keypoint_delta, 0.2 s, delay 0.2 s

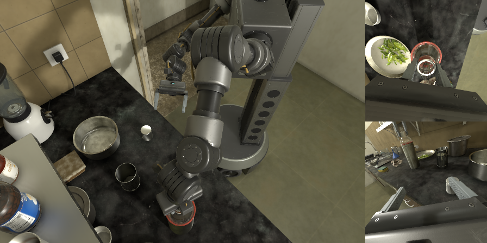R -61 841 621, -13 24 -96, -99 0 13, 110. L -12 725 186, 0 100 0, 88 0 47, 44. Camera 967, -1 84 55, 100 1 0

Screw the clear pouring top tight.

R500501499499500501499500501 L501500499511500509492500489
